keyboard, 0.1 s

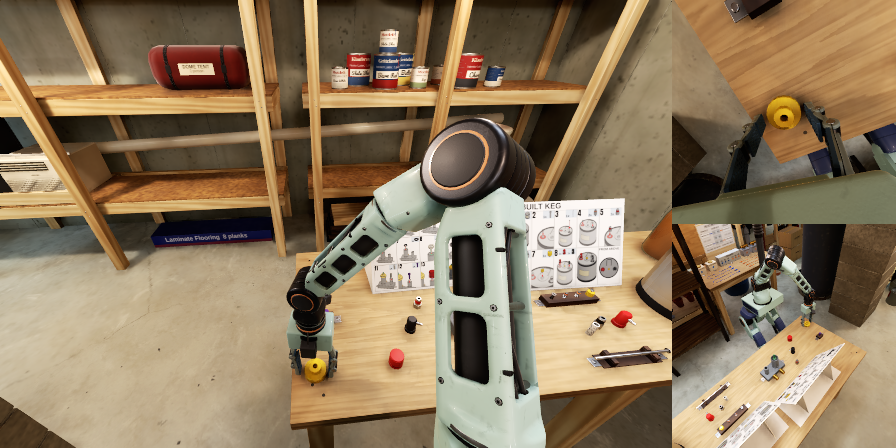R -53 668 354, 0 100 0, 100 0 -8, 70. Base. Camera 696, 0 56 83, 100 0 0

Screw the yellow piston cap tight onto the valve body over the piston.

> f1
